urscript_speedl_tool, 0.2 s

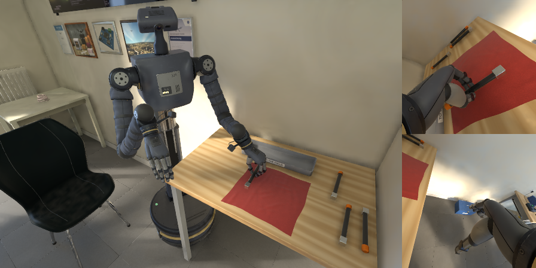R -167 504 591, 0 100 0, 46 0 -89, 96, tips 15 -12 123, 21 106 124, 4 106 125, -13 107 122, -28 104 102. L 220 674 726, 0 100 1, -82 0 57, 10, tips 15 -33 124, 23 -59 125, 6 -59 125, -10 -41 57, -22 -41 52. Base. Camera 734, -3 52 85, 100 6 0

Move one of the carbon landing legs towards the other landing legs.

speedl(in_tool([0.000, 0.000, 0.000, 0.00, 0.00, 0.00]), a=5) # right
rq_move(0) # right
set_thumb([0.000, 0.000, 0.000]) # right
set_index([0.000, 0.000, 0.000]) # right
set_middle([0.000, 0.000, 0.000]) # right
set_ring([0.000, 0.000, 0.000]) # right
set_little([0.000, 0.000, 0.000]) # right
speedl(in_tool([0.073, -0.193, 0.041, -0.01, 0.02, 0.07]), a=5) # left
rq_move(255) # left
set_thumb([-0.005, -0.002, -0.002]) # left
set_index([0.000, 0.000, 0.000]) # left
set_middle([0.000, 0.000, 0.000]) # left
set_ring([0.000, 0.000, 0.000]) # left
set_little([0.000, 0.000, 0.000]) # left
set_base([0.000, 0.000, 0.00])
